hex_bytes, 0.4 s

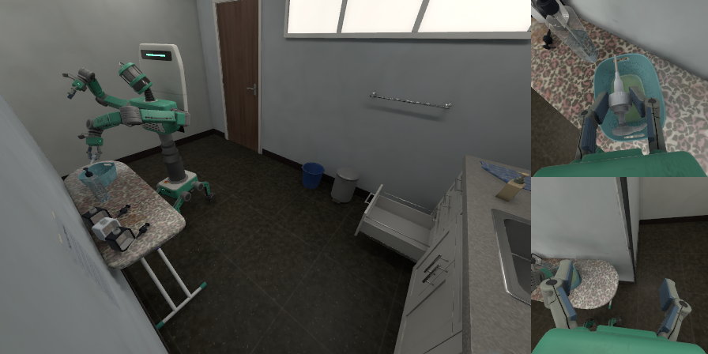R -1428 350 1490, -33 59 -74, -72 36 60, 116. L -1115 642 1113, 4 78 -62, -100 0 -6, 32. Base. Camera 1560, 1 57 82, 100 -2 0

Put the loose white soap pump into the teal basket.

7C17B786A81C7E47E013E5CE84EB177EF6047F9C61800800800
